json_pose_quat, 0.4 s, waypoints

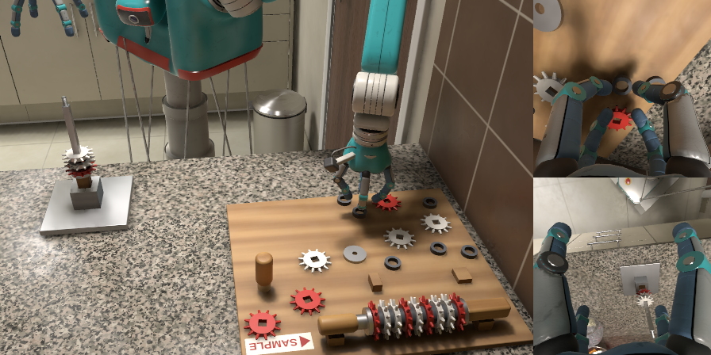R 349 60 1178, 0 0 -100, 0 100 0, 126, tips 0 -73 123, 72 0 123, 0 72 123, -72 0 123. L 99 671 935, -1 0 -100, 58 -82 0, 35, tips 0 24 123, 24 0 123, 0 -24 123, -24 0 123. Base. Camera 801 1115 1568, -57 -57 -59, -70 71 0
{"right": {"position": [0.349, 0.060, 1.178], "rotation": [0.001, 0.000, -1.000, 0.000], "gripper": 0.126, "thumb": [0.000, -0.073, 0.123], "index": [0.072, 0.000, 0.123], "middle": [0.000, 0.072, 0.123], "ring": [-0.072, 0.000, 0.123]}, "left": {"position": [0.099, 0.671, 0.935], "rotation": [0.000, 0.953, 0.302, -0.003], "gripper": 0.035, "thumb": [0.000, 0.024, 0.123], "index": [0.024, 0.000, 0.123], "middle": [0.000, -0.024, 0.123], "ring": [-0.024, 0.000, 0.123]}, "base": [0.000, 0.000, 0.000]}

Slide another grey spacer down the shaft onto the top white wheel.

{"left": {"position": [0.100, 0.671, 0.901], "thumb": [0.000, 0.024, 0.124], "index": [0.024, 0.000, 0.124]}}
